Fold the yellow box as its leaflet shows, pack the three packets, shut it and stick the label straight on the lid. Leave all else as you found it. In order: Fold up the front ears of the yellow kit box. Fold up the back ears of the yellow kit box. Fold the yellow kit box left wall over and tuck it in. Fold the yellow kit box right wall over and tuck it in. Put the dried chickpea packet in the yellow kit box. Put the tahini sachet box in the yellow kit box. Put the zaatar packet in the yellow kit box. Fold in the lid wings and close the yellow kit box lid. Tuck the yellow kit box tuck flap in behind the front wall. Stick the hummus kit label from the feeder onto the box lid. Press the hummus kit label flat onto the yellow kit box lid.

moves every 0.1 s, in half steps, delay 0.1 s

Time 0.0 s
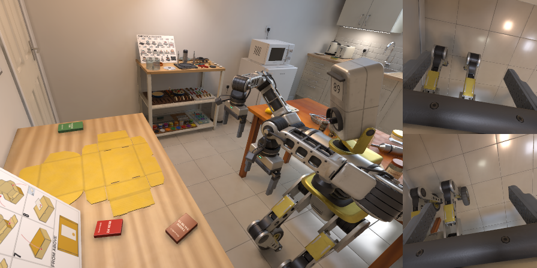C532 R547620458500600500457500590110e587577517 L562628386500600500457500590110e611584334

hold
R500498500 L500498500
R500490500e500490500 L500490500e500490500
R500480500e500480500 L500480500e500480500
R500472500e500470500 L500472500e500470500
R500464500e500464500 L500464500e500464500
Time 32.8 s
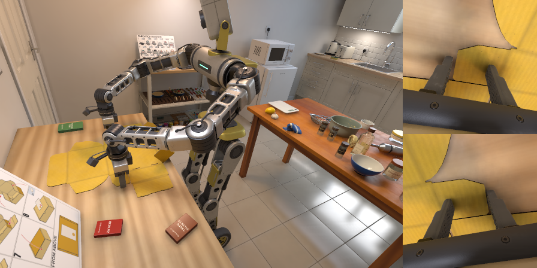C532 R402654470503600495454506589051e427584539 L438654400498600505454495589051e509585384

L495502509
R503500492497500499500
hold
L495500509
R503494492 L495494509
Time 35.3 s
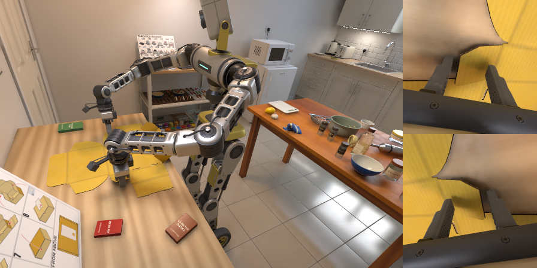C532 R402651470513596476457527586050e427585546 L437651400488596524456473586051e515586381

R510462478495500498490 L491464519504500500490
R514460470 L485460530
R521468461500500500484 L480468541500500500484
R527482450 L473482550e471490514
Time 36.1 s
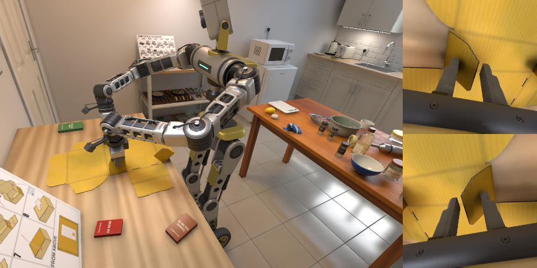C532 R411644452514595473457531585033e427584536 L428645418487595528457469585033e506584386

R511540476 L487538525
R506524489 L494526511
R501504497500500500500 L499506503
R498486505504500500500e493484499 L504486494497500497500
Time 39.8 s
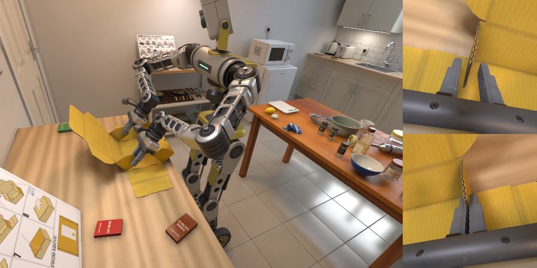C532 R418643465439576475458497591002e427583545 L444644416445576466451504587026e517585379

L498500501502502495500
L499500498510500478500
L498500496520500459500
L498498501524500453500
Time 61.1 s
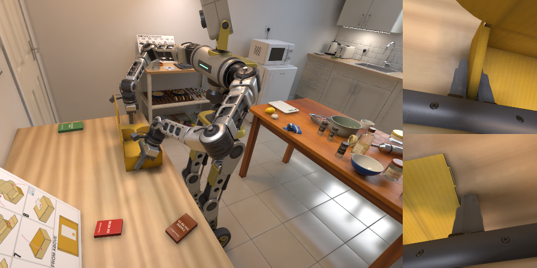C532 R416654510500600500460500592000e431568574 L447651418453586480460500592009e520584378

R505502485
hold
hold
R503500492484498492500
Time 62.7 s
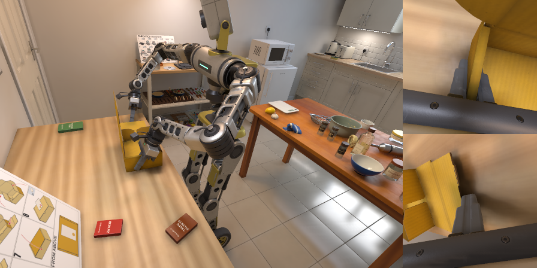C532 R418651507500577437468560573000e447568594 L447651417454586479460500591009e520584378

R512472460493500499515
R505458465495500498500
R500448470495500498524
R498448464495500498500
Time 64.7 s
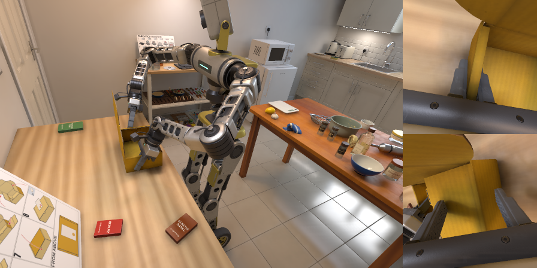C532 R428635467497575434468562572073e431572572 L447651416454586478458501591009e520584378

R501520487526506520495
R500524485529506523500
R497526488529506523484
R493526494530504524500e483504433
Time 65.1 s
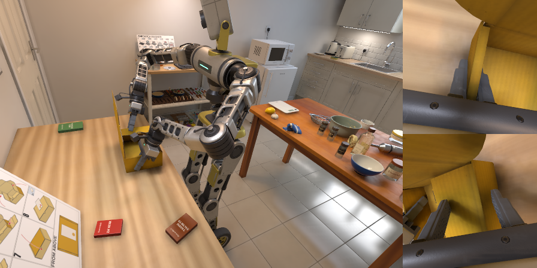C532 R428638465486583446464546581062e428574564 L447651416454586478458501591009e520584378

R495526493530502524490
R493532499528502525500
R495534498525502524495
R494536502528502521500
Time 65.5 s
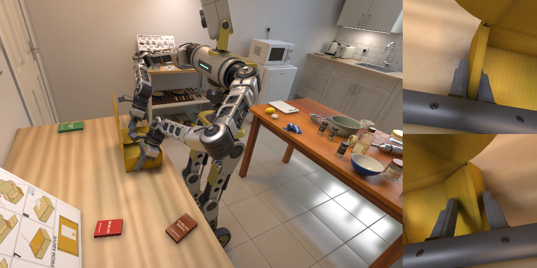C532 R427642465467588467460519590038e425575550 L447651416454586478458501591009e520584378

R494532502530500520500
R493526505530500520500e502506436
R494514507521500513500e501498456
R498508501509500505500
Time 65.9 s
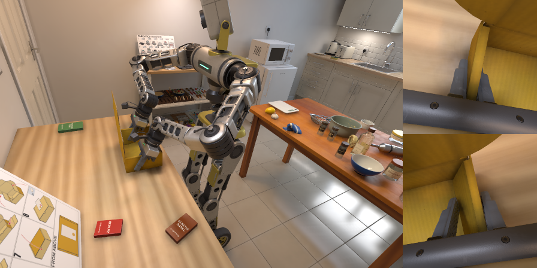C532 R426647466452587487460492591034e425578536 L447651416454586478458501591009e520584378

hold
hold
R497502499500500500500 L497502499500500500500
hold
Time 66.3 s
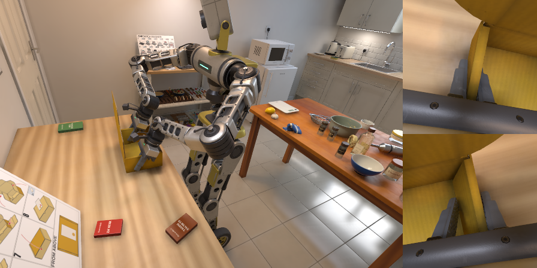C532 R426648466450586489460488591035e425577534 L447651416454586478458501591009e520584378

hold
L500502500
hold
R500502500
R502506504507500501500 L502510504502502499500
R502508506512500504500 L503516507
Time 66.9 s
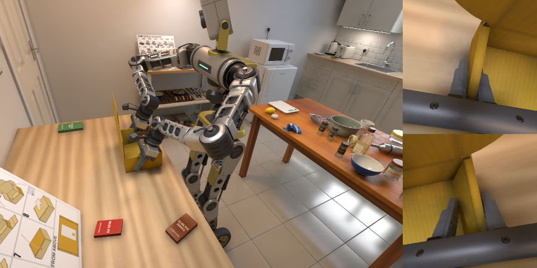C532 R425648466450586489460488591034e425577534 L447651416454586478458501591009e520584378

R500508506504502500500 L505518507502502499500
R499506507494502496490
R497506508489502494500
R497504508489500494490
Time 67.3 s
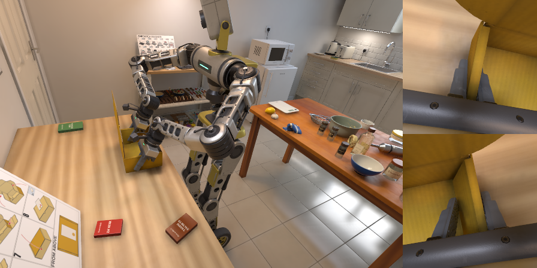C532 R426648466450586488460489591031e425578535 L447651416454586479459500591009e520584378

R497504508489500494490
R496504506491502493490 L504518505
R497504503496502495500
R497504503500502500495
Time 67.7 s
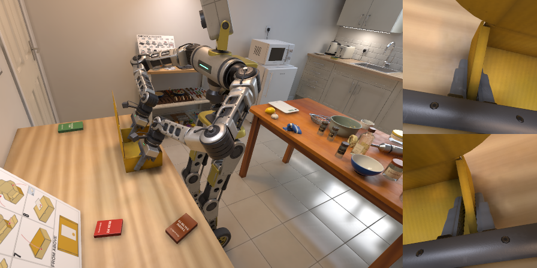C532 R426648467455587479459501591016e425578543 L447651416454586479459500591009e520584378

R498504501
R498504501503500501493
hold
hold
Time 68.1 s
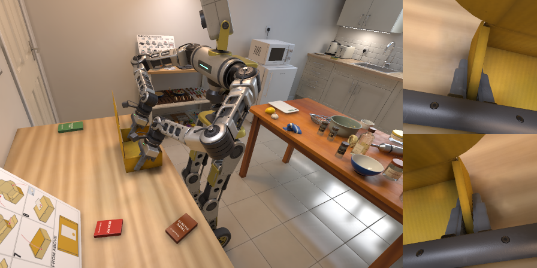C532 R425648468455587479460501592009e425578544 L447651416454586479459500591009e520584378

R501504497499500498500
R501504497499500498497
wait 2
R499516498502500499500
R498528501
R498536501
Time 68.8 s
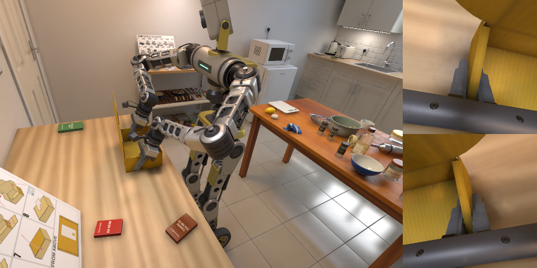C532 R425648468454586480460500591009e425578543 L447651416454586479459500591009e520584378

R498542501502502499504e503514492
R499548503501502497500
R499544503
R499536503
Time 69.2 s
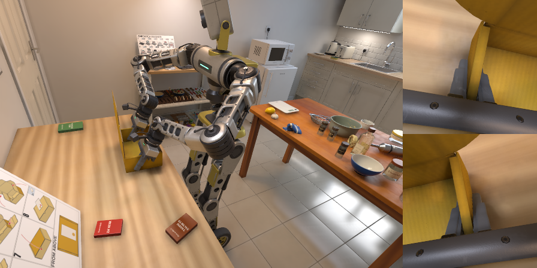C532 R425651468454587480459500591010e425579542 L447651416454586479459500591009e520584378

hold
hold
hold
hold
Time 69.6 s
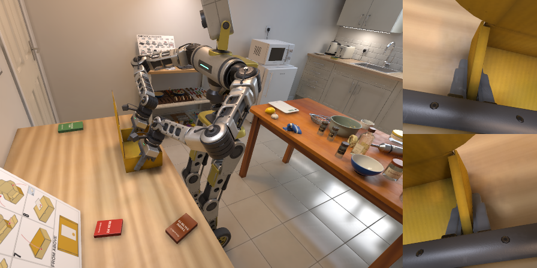C532 R425651468455587480459500591009e425579542 L447651416454586479459500591009e520584378

hold
hold
R501522497500502500517 L501512508502502499517
R502510495 L500504511
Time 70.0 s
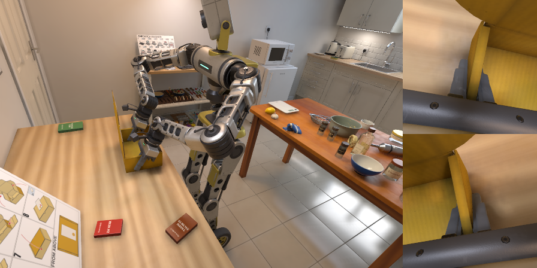C532 R425651468455587480459500591009e425579542 L447651416454586479459500591009e520584378

R502498490 L499498513
R504484488501500502504 L498488512500500500504
R510466494503500497500 L504468509502500495500
R519448505505500487540e492466501 L515448509505500487540
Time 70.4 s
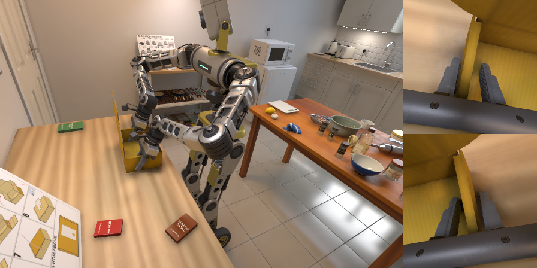C532 R426650467456588481459500591030e425579541 L447650419455587481460500592030e519584378

R524432516509502479540e490454508 L528432510510500478540
R530424524513502473520e491448515 L540422507513500473520
R533424538513500473500e495454528 L551424498511500474500
R532432550511500476500 L559432490510500476500
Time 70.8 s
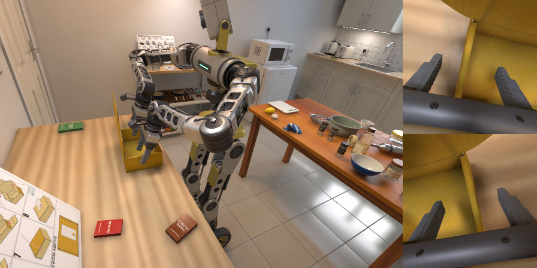C532 R431636470469594487460500592080e423570543 L453636420469594487460500592081e519576375

R526446547509500481500 L554448488509500479500
R519462535505500487500 L539464490506500484500
R510482518503500492500 L519482494
R502496506 L506494498501500497500
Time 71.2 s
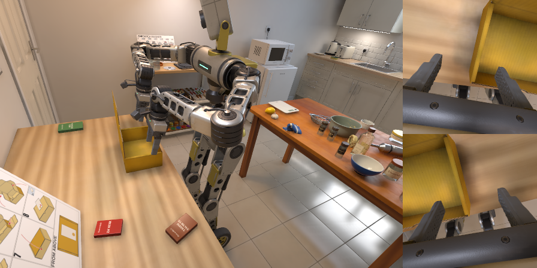C532 R437623479483598493460500591080e423563551 L464624418483598493460500592081e525569371

hold
hold
hold
hold
R501502502 L503502501
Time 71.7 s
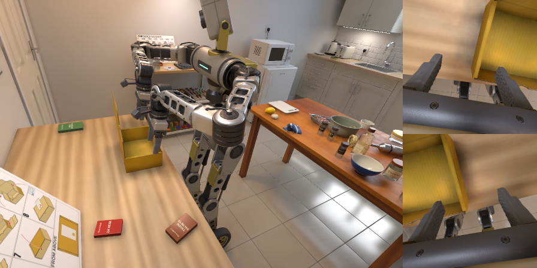C532 R438623480485599493460500592080e423563552 L465623418484598493460500592081e525568371

hold
hold
hold
R484506520500500504513
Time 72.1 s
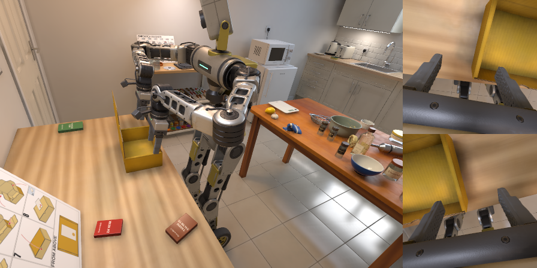C532 R438623480485599493460500592080e423563552 L465623418484598493460500592081e525568371

R465514541497500508500
R448520561494498511500
R434524575493498514500
R420526577492498516500e544496599
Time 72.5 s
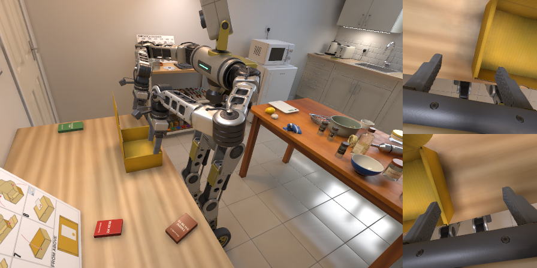C532 R427627493477597490459500591093e429564569 L465623418484598493460500592081e525568371

R409528567492498516500
R394526542493498518500
R386524518493498518500
R382518493493498518500
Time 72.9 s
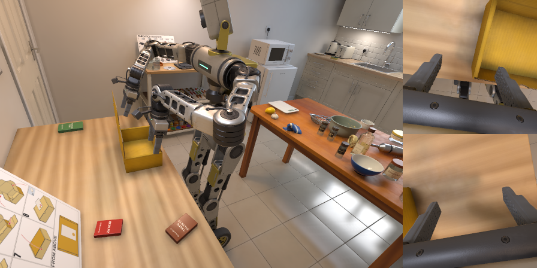C532 R407632502466593484458500591093e435564580 L465623418484598493460500592081e525568371

R380516479493498518500
R381514470490498517500e477506460
R383514469490500517500
R387512469492500516500
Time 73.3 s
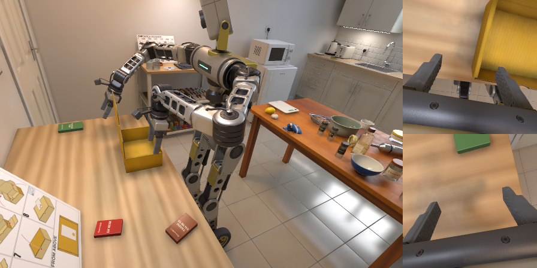C532 R381636499454586478456500590093e432566576 L465623418484598493460500592081e525568371

R396512470494498516500
R418510476495498513500
R445506482495500509500
R473502487
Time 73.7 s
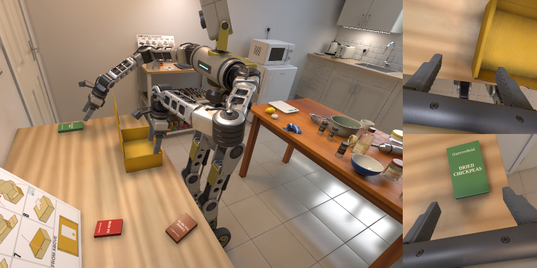C532 R360639494446580474455499590093e428570566 L465623418484598493460500592081e525568371

hold
R501498497498500501500
hold
R500500500
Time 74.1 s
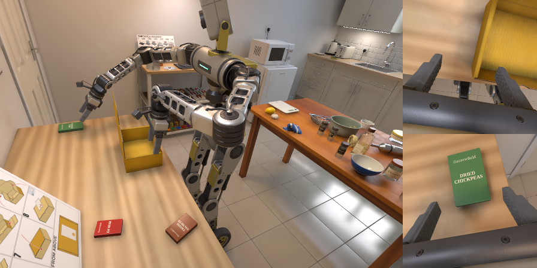C532 R358639493445579473456500590093e427571564 L465623418484598493460500592081e525568371

R497504497
R482518488
R467534479
R458544477
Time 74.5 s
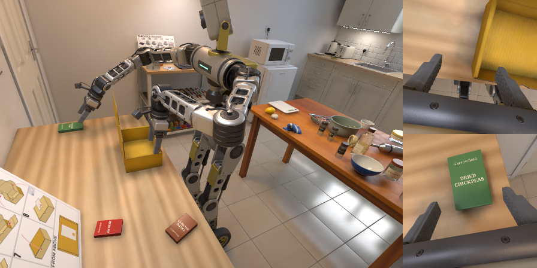C532 R356641491445579473456500590093e427572561 L465623418484598493460500592081e525568371

R457546475
R463540479
R472530486
R484516494e498506470
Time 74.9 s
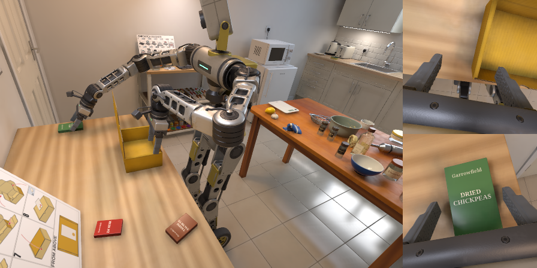C532 R347651486445579473456500590093e425578548 L465623418484598493460500592081e525568371

hold
hold
R502500499500500500497
R500502500500500500496
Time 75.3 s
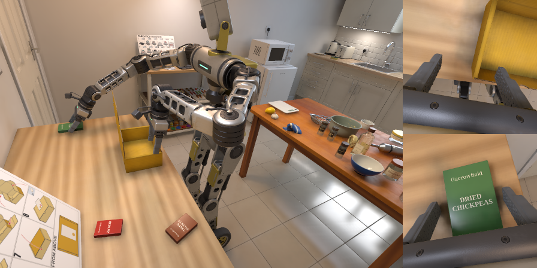C532 R346652486445579473456500590093e425579544 L465623418484598493460500592081e525568371

hold
hold
hold
hold
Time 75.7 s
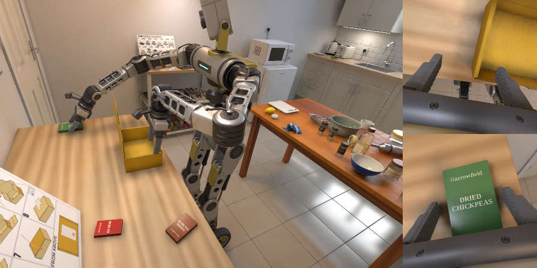C532 R346652486445579473456500590093e425579544 L465623418484598493460500592081e525568371

R500500500500500500497
hold
R500500500500500500497
hold
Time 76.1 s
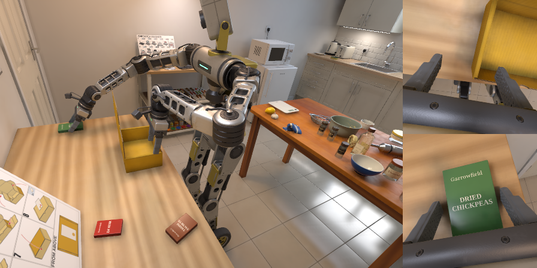C532 R346652486445579473456500590084e425579544 L465623418484598493460500592081e525568371

R500500500500500500497
hold
R500500500500500500497
hold
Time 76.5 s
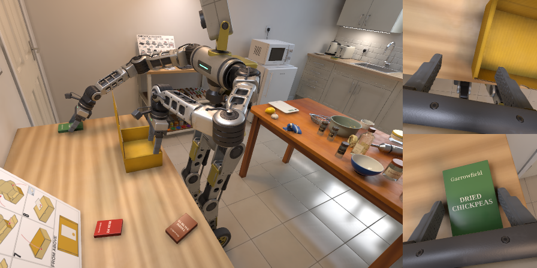C532 R346652486445579473456500590078e425579544 L465623418484598493460500592081e525568371

R500500500500500500497
hold
R500500500500500500497
hold
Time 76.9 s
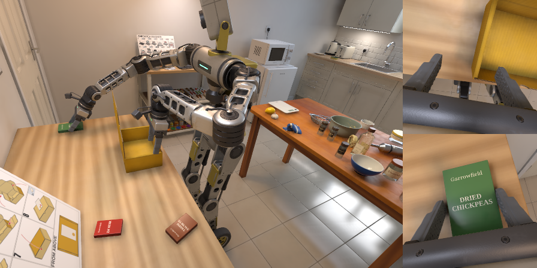C532 R346652486445579473456500590072e425579544 L465623418484598493460500592081e525568371

R500500500500500500497
hold
R500500500500500500497
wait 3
R500474500 L512498478
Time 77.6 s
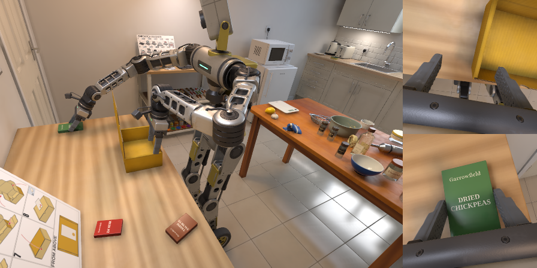C532 R346652486445579473456500590069e425579544 L465623418484598493460500592081e525568371

R500448500 L526498452e552488485
R500430500 L540496429e582480479
R501422497 L547496415
R500408500502500499500 L549496410
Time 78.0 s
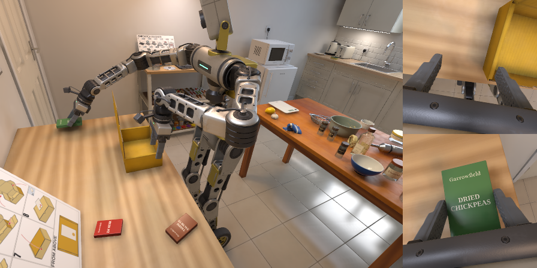C532 R346643486445579473456500590069e424574548 L470622409484598493460500592081e536566368

R500396500501500497500 L548496413
R500388500e496446517 L538496430
R499384498501500497500 L526498452
R499382498 L511498476
